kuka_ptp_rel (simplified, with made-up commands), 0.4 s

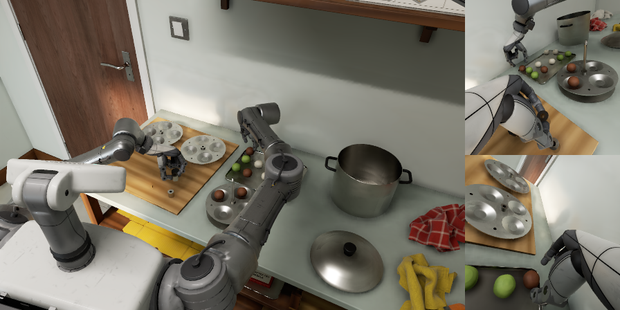R joints 81 34 -73 53 92 -49 -15, 873 -144 876, 6 -6 -100, 69 72 0, 30, tips 13 19 134, 16 83 136, 7 47 80, -11 44 71. L joints 48 43 -38 121 68 -75 39, 582 57 909, -22 -26 -94, -77 64 0, 6, tips 17 -34 122, 19 -66 124, 7 -48 68, -11 -46 60. Torso joints 625. Base. Camera -237 -385 1768, 74 21 -64, 27 -96 -1

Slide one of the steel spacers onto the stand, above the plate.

R: PTP_REL {A1 -0.01, A2 -0.14, A3 0.03, A4 -0.25, A5 0.03, A6 -0.02, A7 -0.14}
L: PTP_REL {A1 8.70, A2 -10.00, A3 -5.40, A4 -0.80, A5 -10.48, A6 -7.27, A7 18.14}
L: GRIP(0.0)
